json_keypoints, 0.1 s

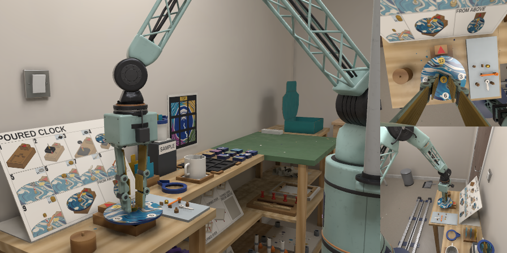R 529 542 878, 1 0 -100, -23 -97 0, 33. Camera -109 1240 1212, 54 -83 -14, -84 -54 -1
{"arm": {"points": [528.2, 541.6, 998.0, 535.0, 567.4, 878.0, 522.6, 515.9, 878.0]}}

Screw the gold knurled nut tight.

{"arm": {"points": [528.0, 541.1, 997.9, 526.4, 567.7, 877.9, 530.8, 514.9, 877.8]}}
